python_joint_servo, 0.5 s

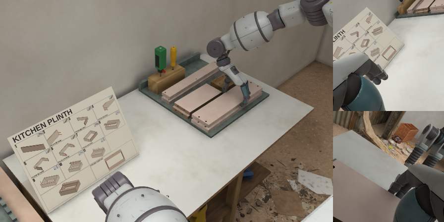R joints 95 44 -120 65 120 -88 -152, 626 -427 51, 0 0 -100, -97 26 0, 93, tips 21 0 154, 30 113 155, 6 114 154. L joints 98 74 -109 99 101 -33 -25, 641 421 168, 0 0 -100, -75 66 0, 119, tips 22 14 152, 30 -130 154, 6 -130 154. Torso joints 546. Base. Camera 189 902 1078, 40 -66 -63, -85 -52 0
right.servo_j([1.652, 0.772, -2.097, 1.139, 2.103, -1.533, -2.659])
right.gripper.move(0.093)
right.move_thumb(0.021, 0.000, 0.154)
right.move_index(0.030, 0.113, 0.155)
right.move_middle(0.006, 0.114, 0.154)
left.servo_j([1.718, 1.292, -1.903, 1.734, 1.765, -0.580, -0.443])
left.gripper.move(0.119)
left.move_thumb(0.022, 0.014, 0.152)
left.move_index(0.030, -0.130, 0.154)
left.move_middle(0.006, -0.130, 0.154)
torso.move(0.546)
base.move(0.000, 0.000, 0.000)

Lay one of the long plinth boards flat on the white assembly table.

right.servo_j([1.734, 0.835, -2.097, 1.250, 2.130, -1.537, -2.546])
right.gripper.move(0.078)
right.move_thumb(0.023, 0.046, 0.150)
right.move_index(0.029, 0.082, 0.153)
right.move_middle(0.006, 0.097, 0.152)
left.servo_j([1.719, 1.294, -1.902, 1.735, 1.764, -0.580, -0.443])
